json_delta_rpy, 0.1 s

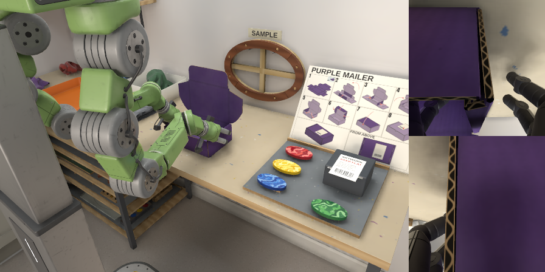R 548 -103 49, 80 2 -60, 0 100 4, 25, tips 19 -17 144, 18 24 146, -18 12 144, -18 -14 144. L 539 115 29, 56 2 -83, 1 100 3, 83, tips 18 48 147, 18 -51 146, -18 -48 147, -18 47 146. Base. Camera -288 -741 682, 65 56 -51, 62 -78 -7

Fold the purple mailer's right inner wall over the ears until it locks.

{"right": {"position": {"x": 0.2, "y": -1.0, "z": -0.1}, "rotation": {"roll": -0.2, "pitch": 0.0, "yaw": 0.1}, "grip": 0.08, "thumb": {"thumb_x": 0.0, "thumb_y": -6.4, "thumb_z": 2.7}, "index": {"index_x": 0.0, "index_y": 9.5, "index_z": 5.0}, "middle": {"middle_x": 0.0, "middle_y": 16.4, "middle_z": 4.9}, "ring": {"ring_x": 0.0, "ring_y": -16.8, "ring_z": 5.2}}, "left": {"grip": 0.70, "index": {"index_x": 0.0, "index_y": 1.5, "index_z": 0.0}}}
